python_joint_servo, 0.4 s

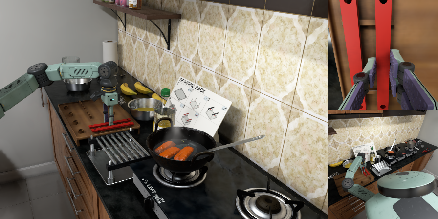R joints -41 106 81 88 75 100 130, 765 -43 66, 0 1 -100, -1 100 1, 19. Torso joints 572. Base. Camera 364 -1334 699, 43 81 -39, 89 -46 4
arm.servo_j([-0.719, 1.846, 1.410, 1.536, 1.306, 1.740, 2.268])
arm.gripper.move(0.019)
torso.move(0.572)
base.move(0.000, 0.000, 0.000)

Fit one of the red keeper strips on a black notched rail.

arm.servo_j([-0.669, 1.926, 1.354, 1.448, 1.241, 1.822, 2.261])
arm.gripper.move(0.010)
